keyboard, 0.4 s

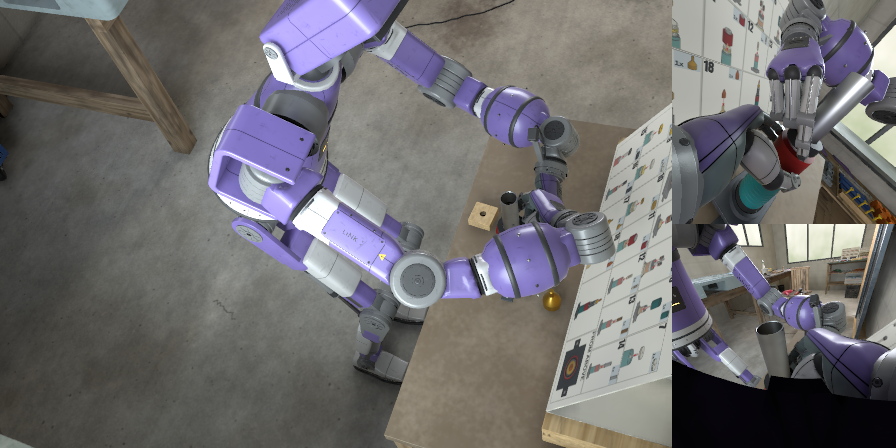R 23 1341 811, -63 77 11, 16 -1 99, 39, tips 15 10 124, 15 84 125, 7 44 74, -10 40 66. L 23 1390 815, -81 34 -47, -50 1 87, 54, tips 16 -13 124, 24 -82 125, 6 -81 126, -10 -43 55. Base. Camera 1527, -20 82 53, 97 23 0

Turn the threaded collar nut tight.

R> x10 thumb 0 7 0 index 0 -8 0 L> x15
